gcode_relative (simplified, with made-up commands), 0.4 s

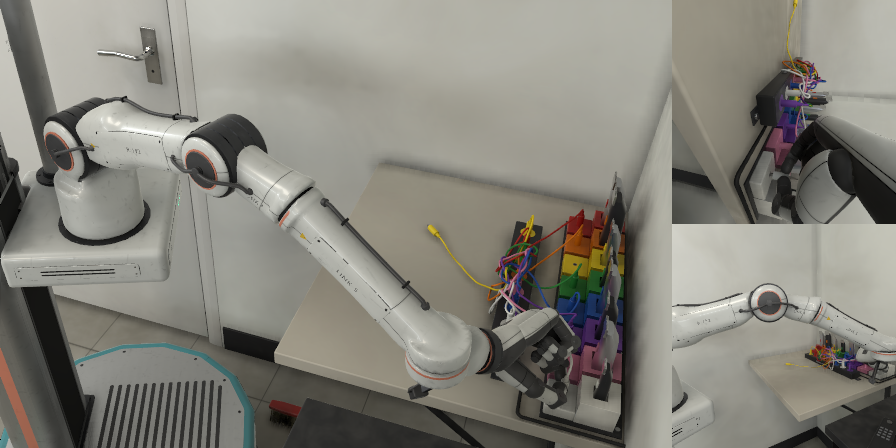R 839 -426 46, 76 -29 -58, 40 91 6, 0, tips 23 55 155, 26 81 158, 9 64 90, -14 61 80, -31 59 72. Base. Camera 391 -1119 919, 8 79 -61, 100 -9 2

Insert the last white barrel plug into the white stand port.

G91 G1 X-0.3 Y-0.3 Z-8.5 A1.8 B-1.0 C-0.1 S0.0
